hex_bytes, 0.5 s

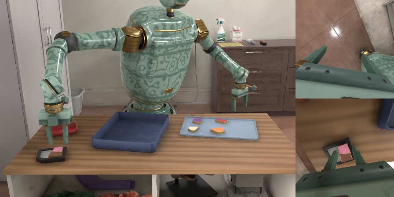R -349 526 1161, 0 100 0, 100 0 0, 45. L 538 704 1972, 1 100 -1, -74 0 -67, 110. Camera 1216, -1 30 95, 100 3 0

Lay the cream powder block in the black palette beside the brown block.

996C2D64180D80FBDA6B5800800800800800800000
